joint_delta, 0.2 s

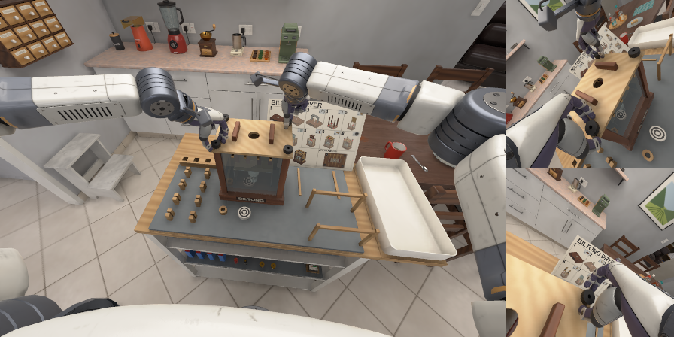R joints 94 19 -94 80 59 -77 75, 675 -50 309, 0 -1 -100, 99 -16 0, 34, tips 15 22 125, 24 71 125, 6 71 125, -10 40 65, -22 39 57. L joints 109 54 -109 116 76 -51 38, 538 165 311, -1 0 -100, -87 50 0, 34, tips 15 -23 124, 24 -71 125, 6 -71 126, -10 -40 64, -21 -39 58. Torso joints 866. Base. Head 6 50. Camera 127 9 693, 64 7 -76, 11 -99 0

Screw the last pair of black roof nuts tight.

R490556517516569635253501t500500500i500500500m500500500r500500501l500500501 L507455498534376365828500t500500500i500500500m500500500r500500502l500499501 B500500500
